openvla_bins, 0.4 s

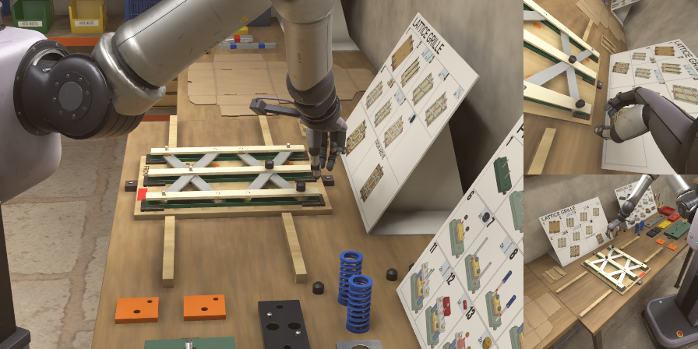R 98 -12 1380, -1 92 40, 42 -36 83, 27, tips 12 20 105, 20 59 105, 5 59 106, -8 33 55. Base. Camera 628, 1 -92 -40

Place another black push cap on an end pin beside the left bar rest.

169 150 78 129 181 151 86 128 128 128 128 128 128 128 128 128 128 128 128 128 128 128
